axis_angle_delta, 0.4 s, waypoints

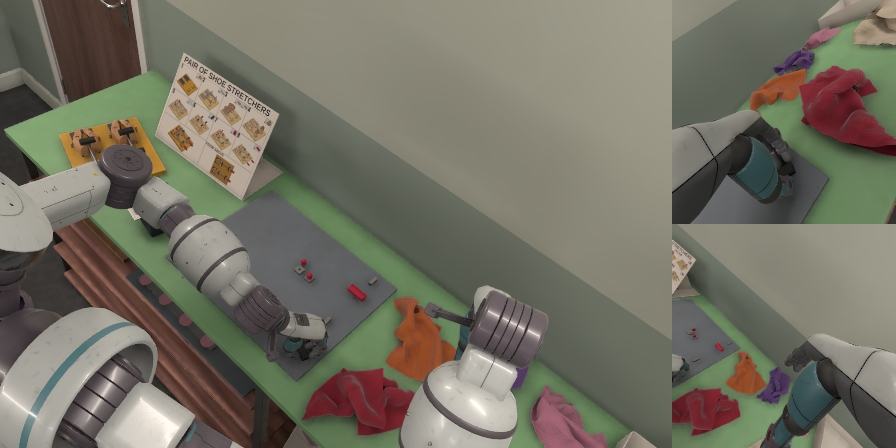R 464 -672 459, 0 0 -100, 100 0 0, 119, tips 21 -14 152, 30 130 154, 6 130 155. L 517 -345 29, 2 0 -100, -77 63 -1, 21, tips 21 -36 153, 34 -79 155, 9 -77 153. Base. Camera -152 -605 1303, 64 23 -74, 46 -88 13

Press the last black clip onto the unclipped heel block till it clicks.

right position: 0.2 -0.1 -0.1
left position: 0.2 0.1 -0.4; rotation: 0.48 0.82 0.32 0.7; gripper: 0.0; thumb: 0.0 -0.8 0.0; index: 0.0 0.9 0.0; middle: 0.0 0.6 0.1
base: 0.0 0.0 0.0
